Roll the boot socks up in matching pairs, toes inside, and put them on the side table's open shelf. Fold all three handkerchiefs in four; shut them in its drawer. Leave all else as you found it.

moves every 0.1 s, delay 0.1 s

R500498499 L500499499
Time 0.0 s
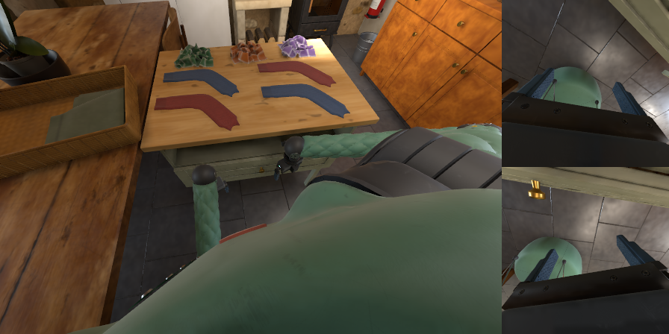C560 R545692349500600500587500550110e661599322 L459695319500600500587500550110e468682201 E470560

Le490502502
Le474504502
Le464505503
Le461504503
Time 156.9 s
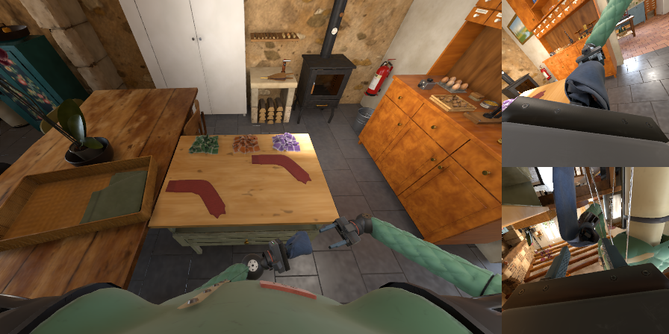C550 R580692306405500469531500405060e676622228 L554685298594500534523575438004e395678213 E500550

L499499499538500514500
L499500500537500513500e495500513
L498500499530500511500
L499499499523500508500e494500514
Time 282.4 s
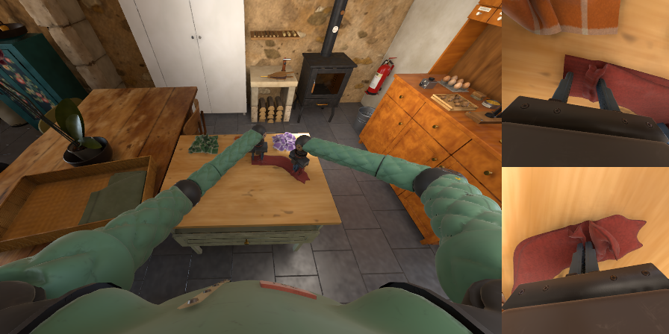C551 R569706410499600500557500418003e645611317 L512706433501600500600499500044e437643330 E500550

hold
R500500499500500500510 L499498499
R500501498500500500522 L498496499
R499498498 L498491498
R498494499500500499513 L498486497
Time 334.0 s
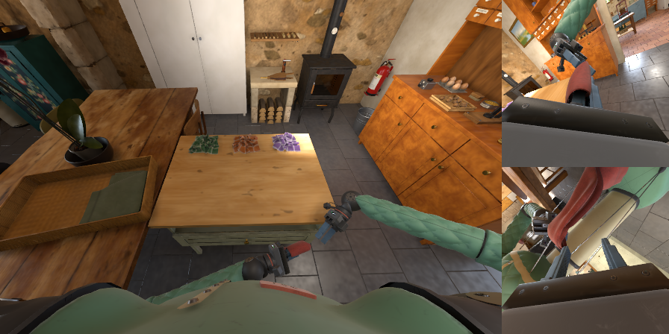C550 R574690304432542440559580489059e682608251 L553686296594500535526568432004e385676230 E500550

R504500498481514496500e497511484
R505500498481513496500e497510484
R506499498481513497500e497508484
R507499499482512498500e498507484
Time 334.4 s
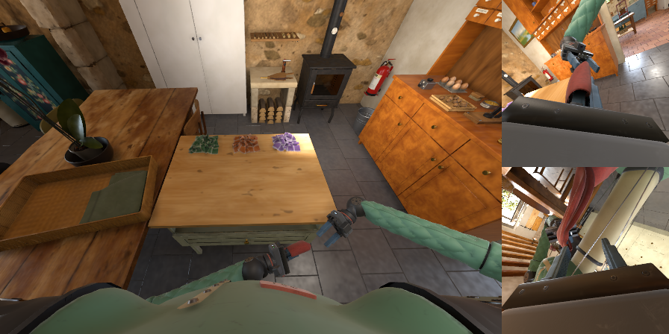C550 R576691304421529446557566451059e681612243 L553686296594500535526568432004e385676230 E500550

R509500499482511498500e498507485
R509500499483510498500e498507485
R509500499484510498500e498505485
R509499498484510498500e498504485
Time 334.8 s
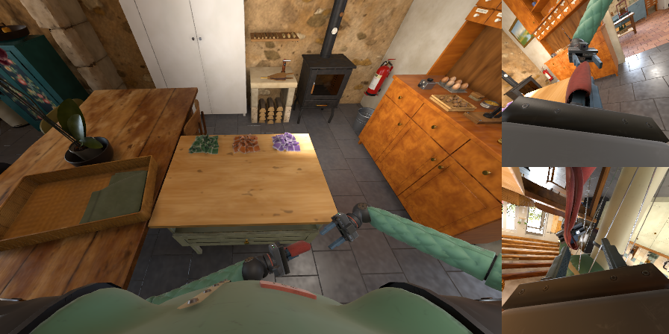C550 R580691304414519452550550430059e680614238 L553686296594500535526568432004e385676231 E500550

R509499498485509499500e498504486
R509500498486508499500e498505487
R509499499486507499500e498504488
R509499499487506500500e498504489
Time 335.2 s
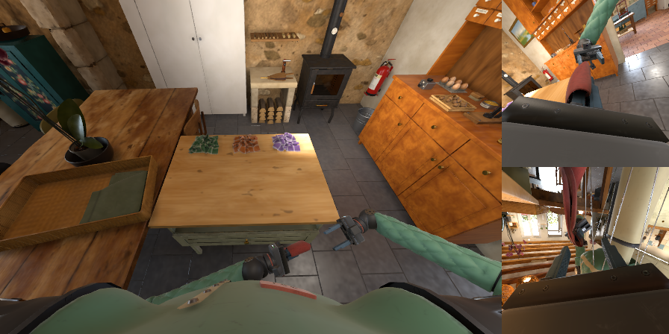C550 R585691304408510462539529413059e680615230 L553686296594500535526568432004e385676231 E500550

R509499499489506500500e498503490
R508499499490505500500e498503490
R508499498491505500500e498502491
R507499498492505500500e499502492
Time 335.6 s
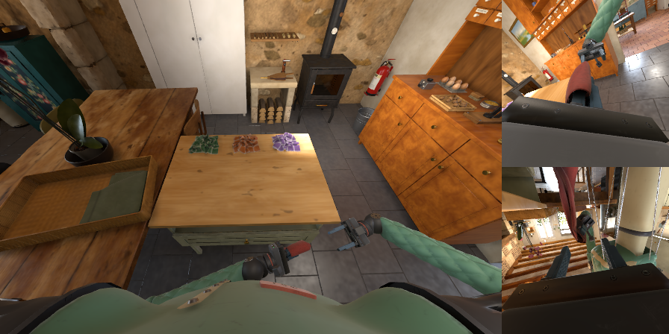C550 R589691304405504468532514406059e679615226 L553686296594500535526568432004e385676231 E500550

R507499498492504500500e499502494
R506499499494503500500e498503495
R504499499495502500500e498502496
R503499499496502500500e499502497
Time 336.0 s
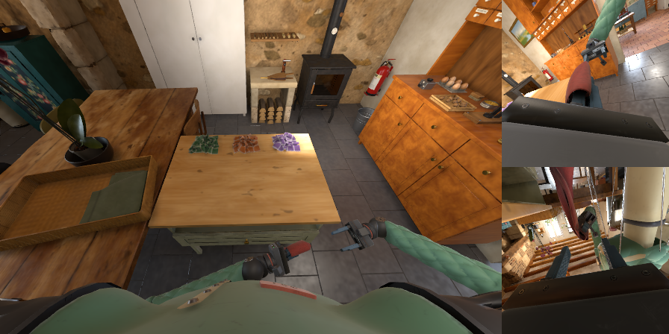C550 R592692303404501473527504404059e679615223 L553686296594500535526568432004e384676231 E500550

R502498499497501500500
hold
hold
R499499499500501500500
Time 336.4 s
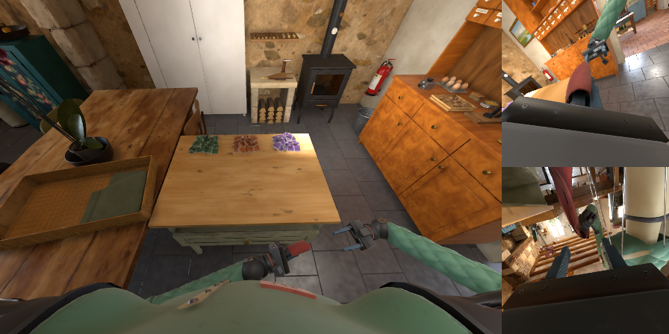C550 R593691303403500475525500403059e679615223 L553686296594500535526568432004e384676231 E500550

hold
hold
L499498499507500503500
L499498499516499506500
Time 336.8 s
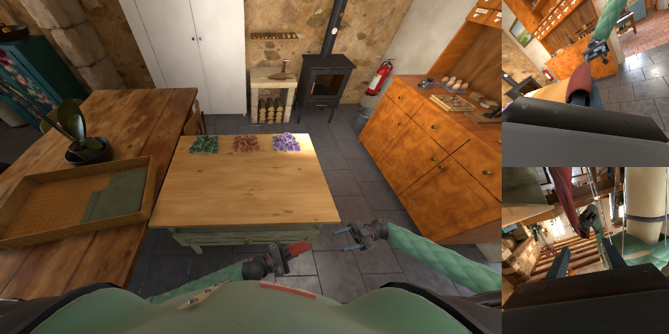C550 R593691303403500476524500403059e679615222 L553686296594500535525569432004e384676231 E500550

L499499500526499509500
L499499499533500512500
L499499499536500514500
L499499499536500514500
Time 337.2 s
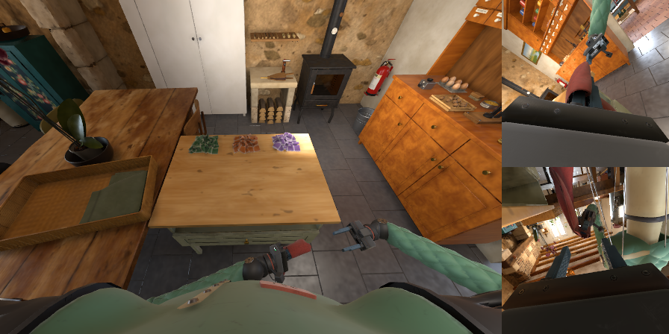C550 R593691303403500476524500403059e679615222 L553686296594500535513594467004e385676230 E500550

L499499499536500513500
L499498499537500513500
L499498499536500514500
L499499499536500514500
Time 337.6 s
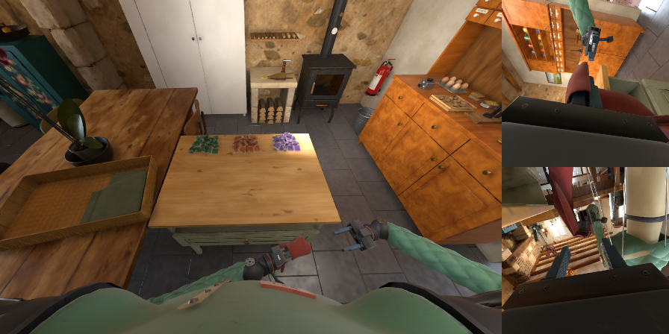C550 R593691303403500476524500403059e679615222 L553686296594500535493598520004e385676230 E500550

L499499500537500514500
L499499499536500513500
L499498499536500513500
L499499499537500514500
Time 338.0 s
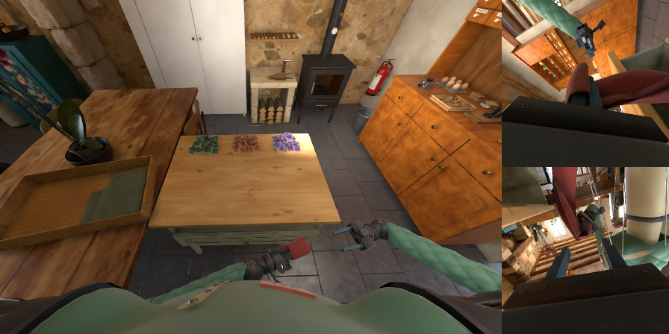C550 R593691303403500476524500403059e679615222 L553685296594500535477575562004e385676229 E500550

L499499499536500514500
L499499499536500513500e511503482
L499499499536500513500e518505465
L499500498536499514500e515503474
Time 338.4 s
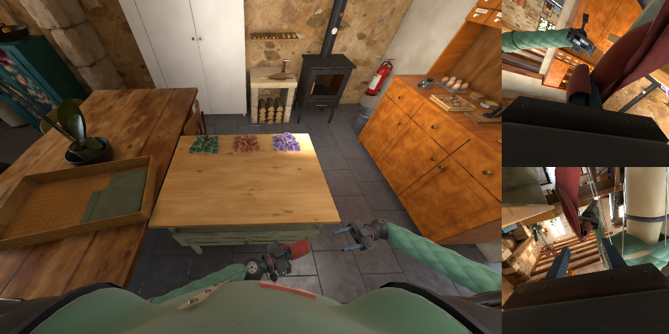C550 R593691303403500476524500403059e680615222 L553685296594500535466526591004e386677226 E500550

L499499499536499514500e508502490
L499500500536500513500e505502495
R499499500 L498500500537500514500
L498500499537500514500e504501497
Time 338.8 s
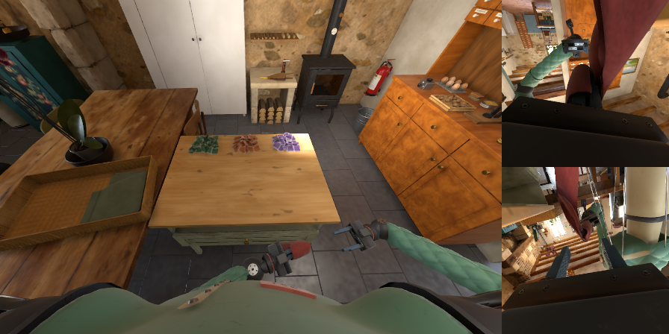C550 R593691304403500476524500403059e679615223 L553686296594500535467463587004e390678218 E500550

L499499499537500514500
L500499498535500513500e506501495
L499499499528500511500e511502485
L499500499521500508500e513502483
